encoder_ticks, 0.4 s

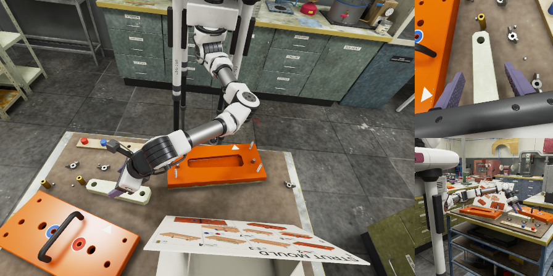R joints -28 86 78 76 70 73 46, 841 -233 76, -1 -62 -78, -100 2 0, 68. Torso joints 628. Base. Camera 1126 -7 649, -65 4 -76, -5 99 10
1728,3027,2938,2907,2839,2879,2572,68,628,0,0,2048

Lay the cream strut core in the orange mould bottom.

1757,3013,2935,2852,2824,2911,2659,68,628,0,0,2048
